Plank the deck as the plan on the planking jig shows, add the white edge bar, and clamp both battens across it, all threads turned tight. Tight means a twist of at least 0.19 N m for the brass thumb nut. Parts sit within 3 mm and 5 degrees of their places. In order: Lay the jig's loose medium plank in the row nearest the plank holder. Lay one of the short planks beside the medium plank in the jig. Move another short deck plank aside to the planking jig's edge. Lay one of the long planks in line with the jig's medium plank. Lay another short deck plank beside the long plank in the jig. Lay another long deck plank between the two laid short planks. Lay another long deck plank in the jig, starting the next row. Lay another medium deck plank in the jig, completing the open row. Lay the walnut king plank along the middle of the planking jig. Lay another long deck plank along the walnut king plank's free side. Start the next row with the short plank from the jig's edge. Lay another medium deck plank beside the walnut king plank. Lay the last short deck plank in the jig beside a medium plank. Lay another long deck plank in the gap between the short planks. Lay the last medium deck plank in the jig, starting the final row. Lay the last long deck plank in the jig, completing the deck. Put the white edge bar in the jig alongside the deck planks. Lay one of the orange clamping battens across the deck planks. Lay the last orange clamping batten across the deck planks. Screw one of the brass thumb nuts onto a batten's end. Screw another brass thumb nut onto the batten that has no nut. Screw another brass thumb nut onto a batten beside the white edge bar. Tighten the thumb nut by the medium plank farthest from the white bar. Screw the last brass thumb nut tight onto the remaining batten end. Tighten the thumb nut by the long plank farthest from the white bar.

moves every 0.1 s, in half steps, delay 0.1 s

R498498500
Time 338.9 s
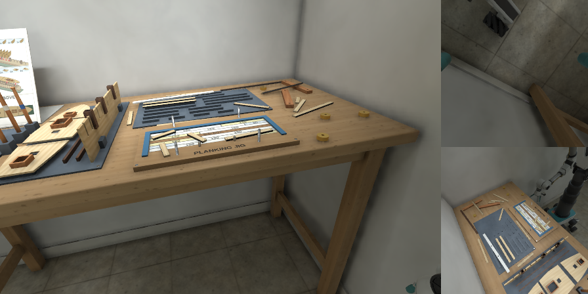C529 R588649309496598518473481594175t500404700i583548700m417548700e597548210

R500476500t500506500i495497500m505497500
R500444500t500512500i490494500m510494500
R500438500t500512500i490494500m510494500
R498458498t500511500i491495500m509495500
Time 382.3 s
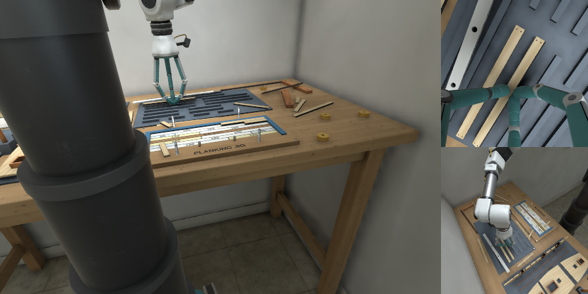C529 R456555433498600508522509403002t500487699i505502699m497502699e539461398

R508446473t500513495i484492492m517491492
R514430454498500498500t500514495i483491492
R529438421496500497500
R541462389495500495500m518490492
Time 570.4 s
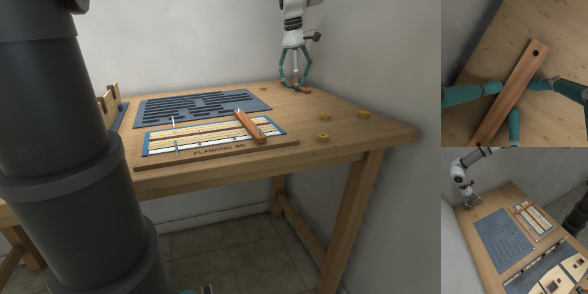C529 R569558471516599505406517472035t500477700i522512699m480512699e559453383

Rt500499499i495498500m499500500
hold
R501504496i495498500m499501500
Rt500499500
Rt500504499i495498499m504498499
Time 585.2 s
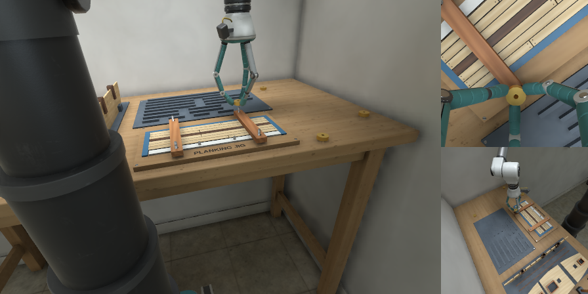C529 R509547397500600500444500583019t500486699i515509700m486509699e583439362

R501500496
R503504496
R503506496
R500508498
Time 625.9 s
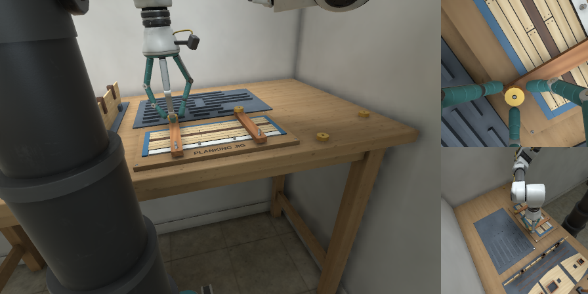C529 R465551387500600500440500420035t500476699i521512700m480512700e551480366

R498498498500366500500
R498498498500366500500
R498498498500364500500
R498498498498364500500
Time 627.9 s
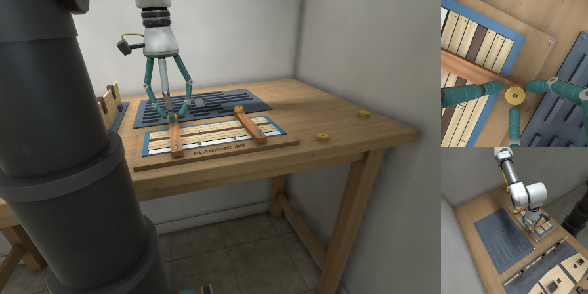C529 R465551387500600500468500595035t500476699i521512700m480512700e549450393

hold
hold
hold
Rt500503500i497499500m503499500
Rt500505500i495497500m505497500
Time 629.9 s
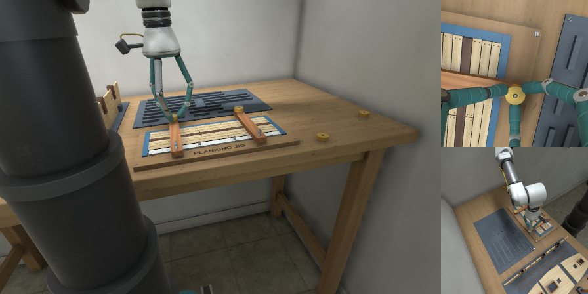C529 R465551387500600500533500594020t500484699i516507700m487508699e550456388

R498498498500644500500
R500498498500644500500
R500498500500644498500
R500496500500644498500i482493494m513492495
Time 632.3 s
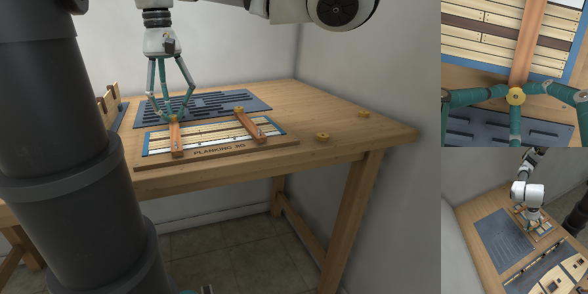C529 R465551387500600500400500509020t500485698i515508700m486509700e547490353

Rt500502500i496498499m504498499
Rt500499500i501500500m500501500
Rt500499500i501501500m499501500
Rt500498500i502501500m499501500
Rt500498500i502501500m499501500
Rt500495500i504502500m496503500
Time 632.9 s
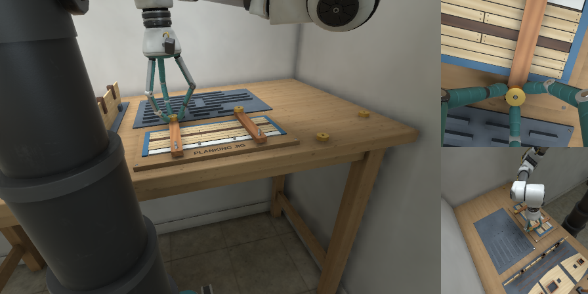C529 R465551387500600500400500508026t500482699i517510700m483510700e547490353

Rt500495500m495503500
Rm497501500
Rt500498501
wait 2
R498498498502492500500
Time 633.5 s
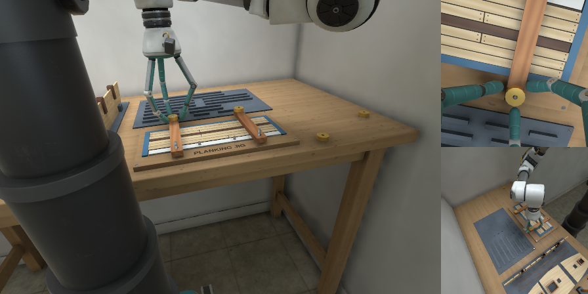C529 R465551387500600500400500508035t500476700i520512700m479512700e547490353

R498498498502452500500
R498498498500408500500
R498498498500378498500
R498498498500366498500
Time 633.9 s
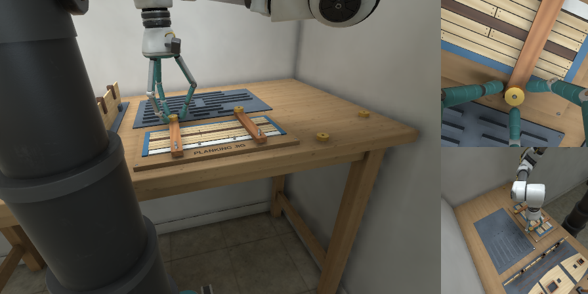C529 R465551387500600500403500474035t500476700i520512700m479512700e549486359

R498498498500362500500
R498498498500362500500
R500498498500362500500
R500498498498362500500
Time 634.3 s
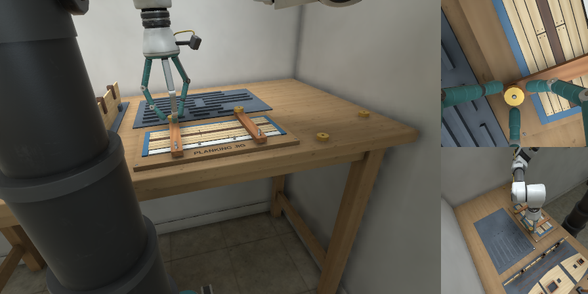C529 R465551387500600501454500411035t500476700i520512700m479512700e552478368

R500498498498362500500
R498498498500362500500
R498498498500362500500
R498498498500362500500
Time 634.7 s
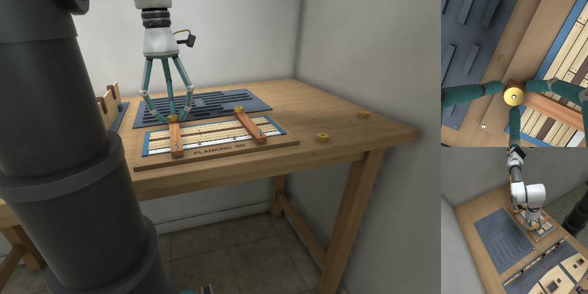C529 R465551387500600500536500407035t500476700i520512700m479512700e552472375

R498498498500362500500
R498498498500362500500
R498498498500362500500
R498498498500362500500
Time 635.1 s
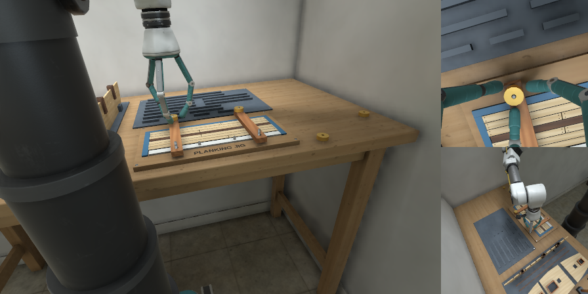C529 R465551387500600500594500465035t500476700i520512700m479512700e552465380

R498498498500362500500
R500498498498362500500
R498498498498362500500
R498498498500362500500
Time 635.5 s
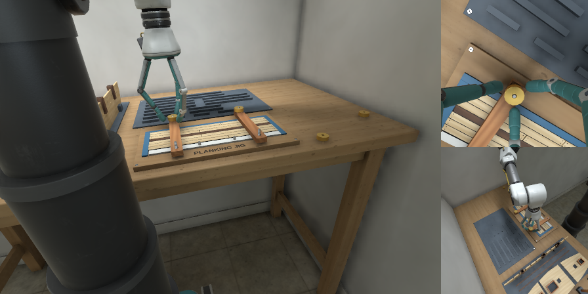C529 R465551387500600500589500546035t500476700i520512700m479512700e551460385

R498498498500362500500
R498498498500362500500
R498498498500362500500
R498498498500362500500e493460525
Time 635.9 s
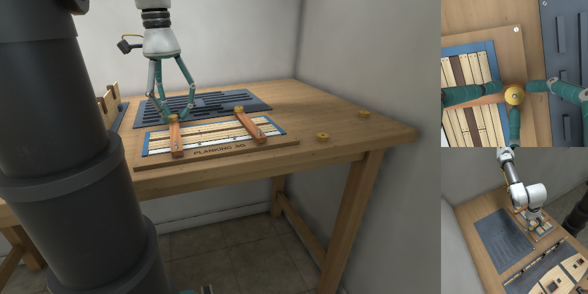C529 R465551387500600500524500597035t500476700i520512700m479512700e550454390

R498498498500362500500
R498498498500370500500
R500498498500410500500
R500498498500454500500
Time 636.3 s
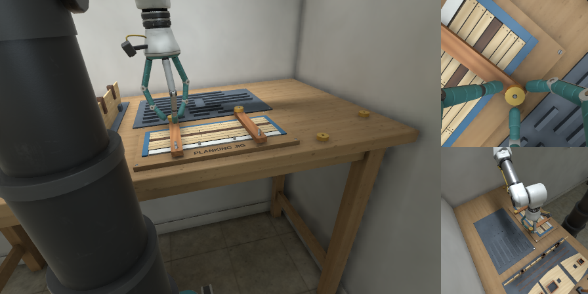C529 R465551387500600500447500585035t500476700i520512700m479512700e548448394

hold
hold
hold
Rt500504500i497498500m503498500
Rt500506500i495497500m505497500
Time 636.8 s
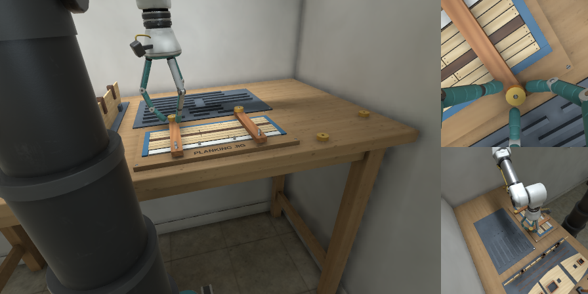C529 R465551387500600500437500578035t500477700i520512700m479512700e548448394

Rt500506500m505497500
Rt500506500i495497500m505497500
Rt500506500i499500500m505497500
Rt500501499m501499499
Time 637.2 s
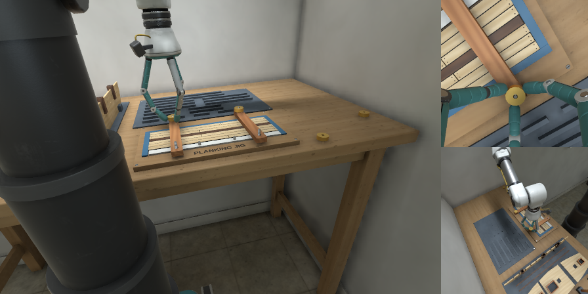C529 R465551387500600500437500578022t500484700i516509700m485509700e548448394

Rt500506497i492496497m507496497
Rt500510496i486492495m512493495
R496498497500508498500i487492495
R496498497500546498500
R496498497500590500500
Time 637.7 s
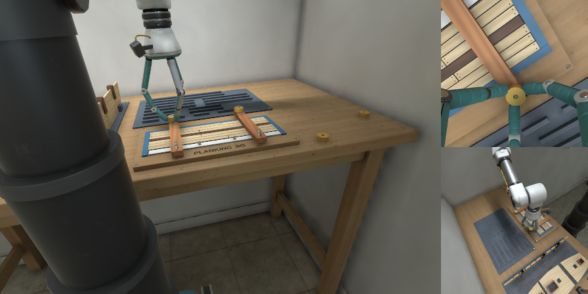C529 R465551387500600500440500580020t500485699i515509699m486508699e548449394

R498496498500622500500i488493496
R498496498500634500500t500511497i487492496m513494496
R498498498500638500500i486492495m514493495
R498498498500638500500m513493495
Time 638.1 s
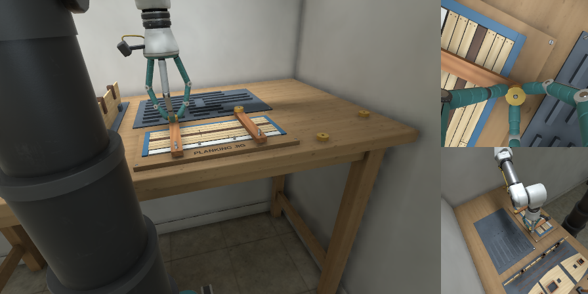C529 R465551387500600499506501600020t500485699i516508700m487508699e550454390

R498498500500638500500t500512496i484492494
R498498500500638500500
R500498500500638498500
R500496500502638498500i483491494m514492495
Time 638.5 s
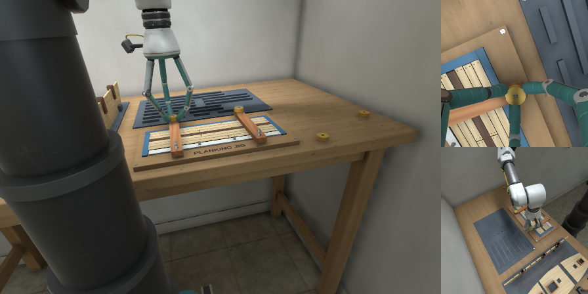C529 R465551387500600499579501562020t500485699i515508699m486508699e551460385

R500496498502638498500t500513496m515492495
R500498498502638500500
R500498498500638500500e510526471
R500496498500638500500m515493494
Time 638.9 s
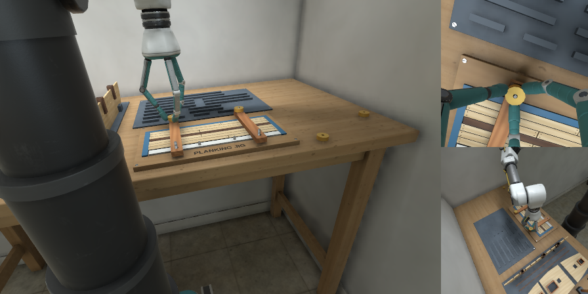C529 R464551387499600500598501483019t500485699i515508699m486508699e552466380

R500496498500638498500
R502498498500638498500
R503498496500638498500
R503496496500638500500
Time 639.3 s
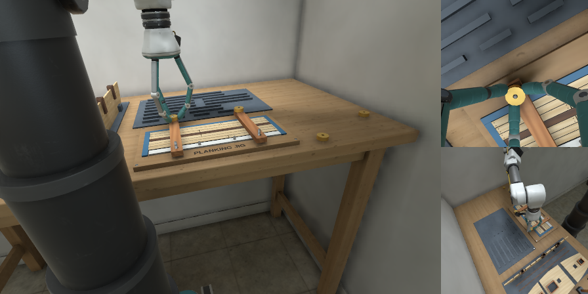C529 R464551387499600500553500415019t500485699i515508699m486508699e553472374

R501496496500638500500
R501496494500638500500
R501498494500638498500
R501496494500638498500
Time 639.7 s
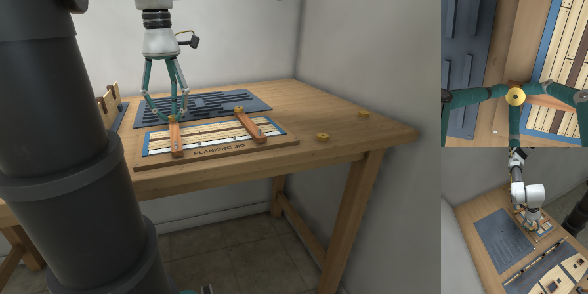C529 R465551387499600500472500404019t500485699i514508700m486508699e552478367

R499496494500638498500i484490494m517492494
R499496494500638500500
R499496494500638500500
R499496494500630500500
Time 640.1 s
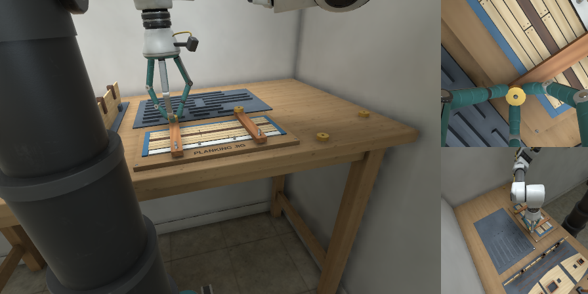C529 R465551387500600500410500457019t500485699i515509700m486508699e549486358

R497496494500592500500
hold
R497496495
R497496495500502500500
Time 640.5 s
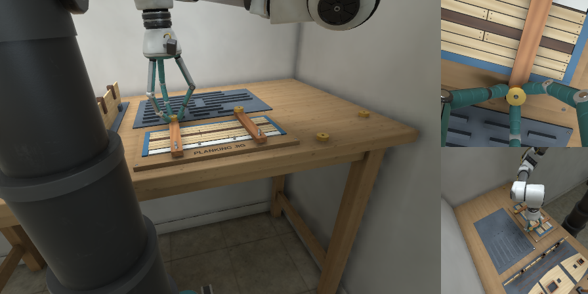C529 R465552387500600500400500507019t500486699i515509700m486509699e547490353

hold
Rt500509497i487492495m512493495
Rt500503499i496497499m504498499
Rt500499500i501500500m499500500
Rt500499500i501501500m499501500
Rt500499500i502501500m499501500
Rt500498500i502501500m499501500
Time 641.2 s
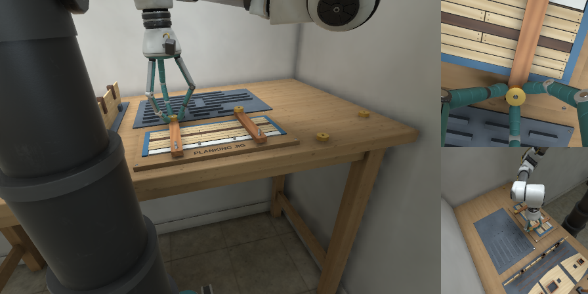C529 R465551387500600500400500507024t500483700i517510700m484510700e547490353

Rt500494500i505503500m496503500
Rt500492500m494503500
Rm496502500
Rt500498500
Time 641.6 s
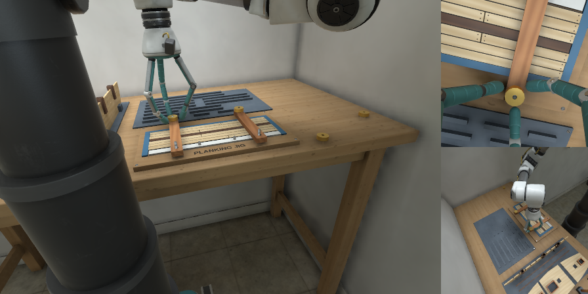C529 R465551387500600500400500507037t500475700i521512700m478513700e547490353

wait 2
R498494498
R498480498
R498464498
R498454498
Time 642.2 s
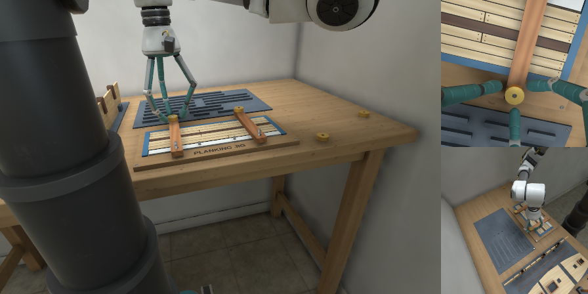C529 R465549387500600500400500507038t500475700i522512700m478513700e547490354

R498452498
R498466498
R498482498
hold
